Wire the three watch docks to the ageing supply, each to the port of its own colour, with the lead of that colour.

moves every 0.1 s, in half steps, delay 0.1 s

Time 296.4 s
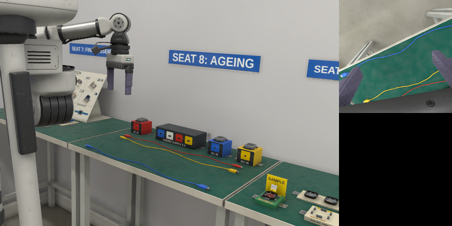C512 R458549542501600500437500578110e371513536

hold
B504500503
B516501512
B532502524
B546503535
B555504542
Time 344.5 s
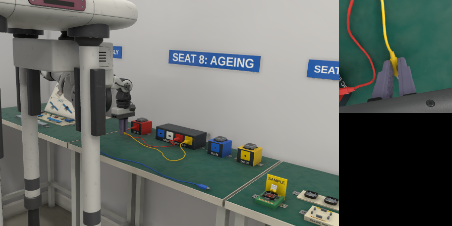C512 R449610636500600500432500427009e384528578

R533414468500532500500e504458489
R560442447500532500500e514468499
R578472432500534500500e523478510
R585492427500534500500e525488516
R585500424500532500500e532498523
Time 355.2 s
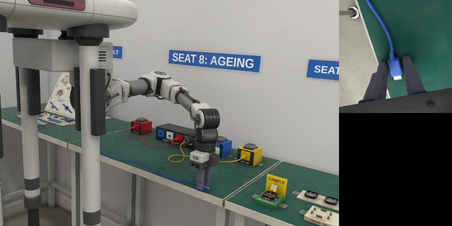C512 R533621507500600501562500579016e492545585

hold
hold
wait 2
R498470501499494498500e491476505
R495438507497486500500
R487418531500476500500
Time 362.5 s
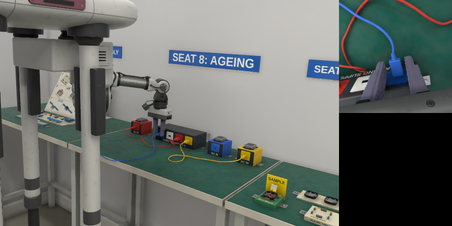C512 R492613632498600500422498562030e411543596

hold
hold
R497472497500498500500e493476495
R495444494500492500500
R488430489502480499500
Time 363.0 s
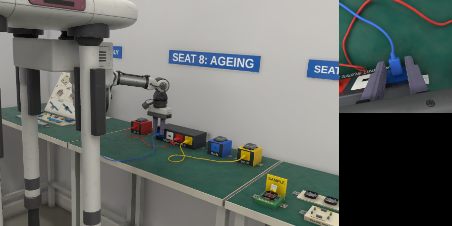C512 R491608632498600500420498560030e410539596

R480434485499470498493
R462450479499464498500
R447468473500462500500e449470472
R436486469500462500500e438474465
R434494469498462501500
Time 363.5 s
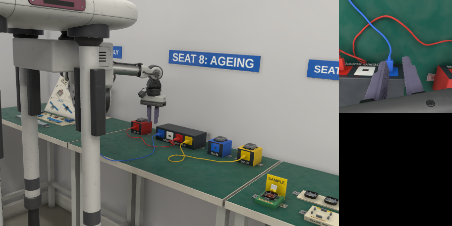C512 R481597626499600501406499533023e399531589

R431500468497462500500
R432500470500462500500
R432502470500462500500
R434502469498462501500e444488453
R432502467497464500500e446486449
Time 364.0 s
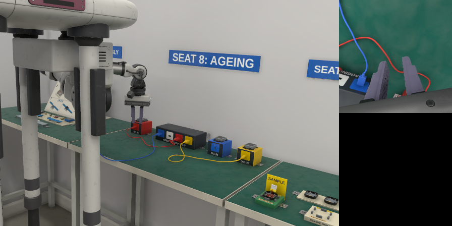C512 R463597618499600500400499499023e384529578

R431502468499464498500
R431502468500462500500
R432506470500462500500
R434508469498462501500
R434510469498462501500e455494438
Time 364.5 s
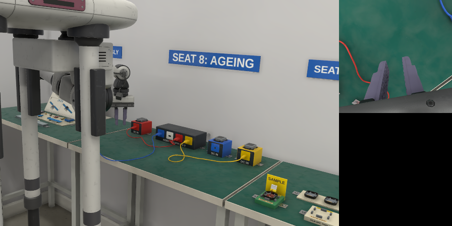C512 R446598610500600500406500466023e370528563

R434512469500462500500e460490435
R432514470500462500500
R434518469500464500500
R435522470500464500500
R438524471499464498500
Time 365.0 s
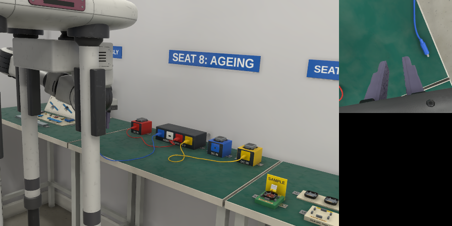C512 R429602602500600500422500437023e360528546

R442522472499466498500e477502439
R458516483500476500500
R481508492
hold
R500500500
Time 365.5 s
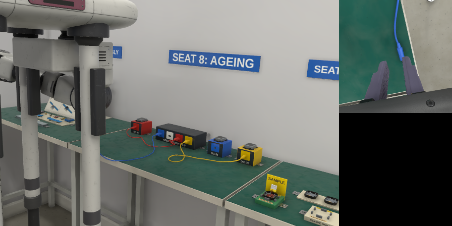C512 R420605598500600500434500424023e356528536

R500500500
hold
R500504500
R494518499500498500500e503492500
R487536497500496500500e502496499
R485548497498494501500e498510501
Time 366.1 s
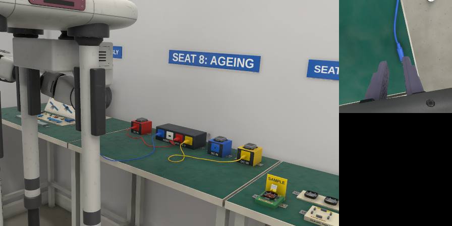C512 R420608597500600500435500424023e356528536

R487552497e495522504
R492546499500498500500
R494538499
R499528498
R500520500
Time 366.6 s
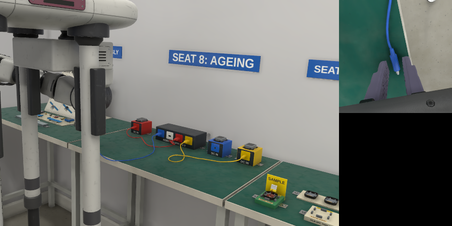C512 R417619597500600500437500423023e356533537

R500510500
hold
R500502500500500500477
hold
hold
hold
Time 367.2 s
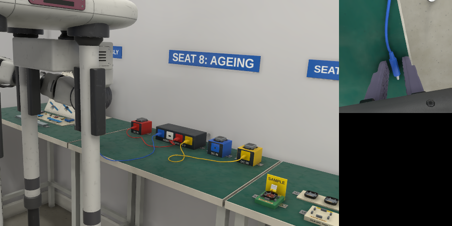C512 R417621597500600499437499422021e356534538

hold
hold
hold
hold
R504472502500506500500
R508440501502514499500e509452492
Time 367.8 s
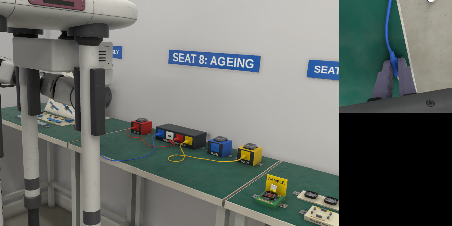C512 R417619597500600499436499423009e356533538

R530420496500522500500e517434502
R555422489500530500500e523446520
R584446486500534500500e525470544
R601472482500536500500e531486567
R610488481499536498500e539496584
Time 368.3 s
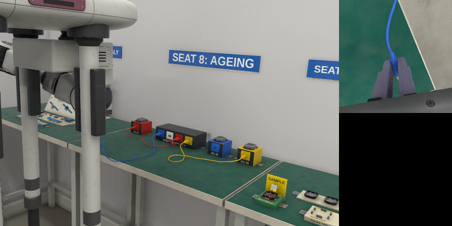C512 R433603594499600500418500442009e362522545

R610494481499534498500
R611496482500534500500
R611496482500534500500
R610496481500534500500e576500591
R610496481499534498500e582498586
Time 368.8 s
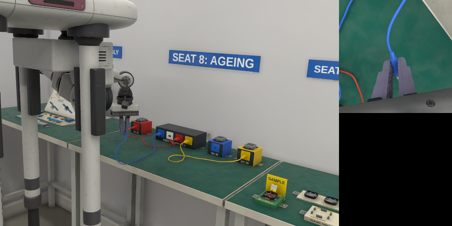C512 R462602590499600500405499470009e377522569

R612496479499536498500e589500582
R611496482499536498500e596504577
R610496481502534499500
R610494481502534499500
R610494481499536498500
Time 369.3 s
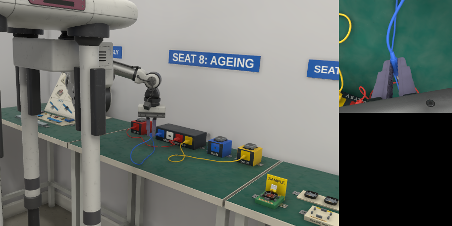C512 R493601585499600500400499505009e403522589

R611494482499536498500e610508545
R611496482500534500500e611506536
R610496481502534499500e614508526
R610494481500534497500e610512519
R610494483500534497500e612514512
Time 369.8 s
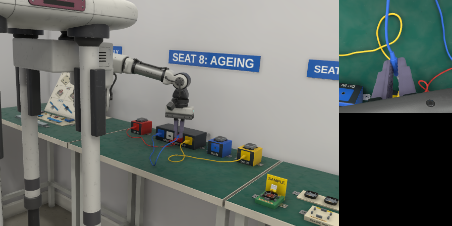C512 R519600581499600500405499532009e432525597

R610504486502534499500e609520507
R606520492502536499500e607528502
R592542503500534500500e590538500
R574558515499530498500e568544499
R550558521500520497500
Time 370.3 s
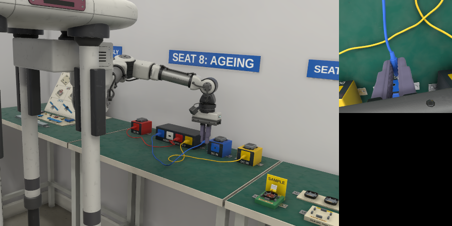C512 R544607580499600499419499559009e458533598

R529546517
R513526510
hold
hold
hold
R501500507500500503500
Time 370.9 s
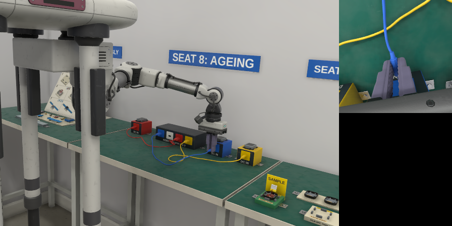C512 R548613582500600500422500562009e461537598

R503500513
R507500515500502503500
R508500514
R509500511
R509500511
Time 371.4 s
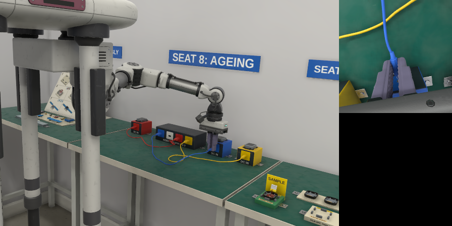C512 R550613585498600500422499563009e463538598

R510500512
R513500516
R515500519
R518500522
R515500519e510494497
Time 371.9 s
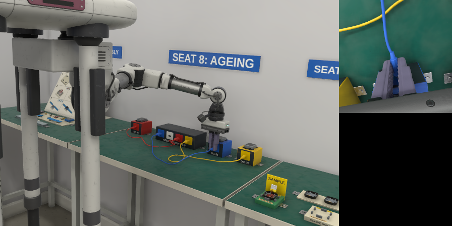C512 R551613587497600498422498563009e465539597

R511500514
R506500508
R500500500
R499500498
hold
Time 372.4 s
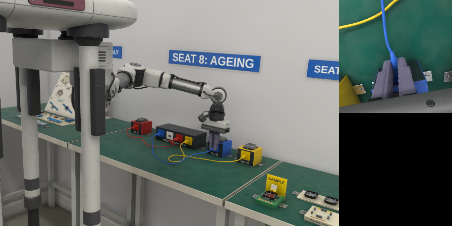C512 R551614587498600500422499563009e464538597

hold
R499498498500500500514
hold
hold
hold
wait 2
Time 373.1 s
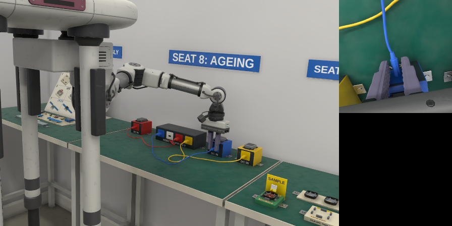C512 R551613587498600500422499563023e464538597

hold
hold
R496474495
R490446488
R476428470e478454498
R464426455e468450498
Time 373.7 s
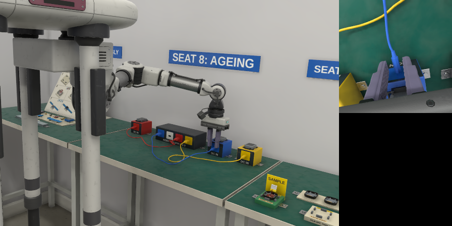C512 R550606585498600500422499563023e462533597

R454432442e462452497
R449440433e458458498
R448446432499500498500e461462496
R450450435e462464495
R457460447
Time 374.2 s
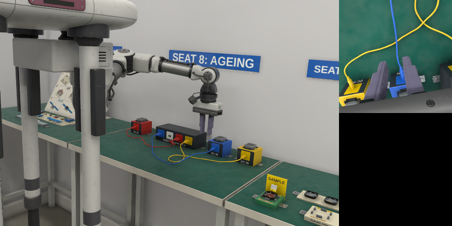C512 R538590570500600500422500563023e451522596

R469470461
R482484478
hold
hold
hold
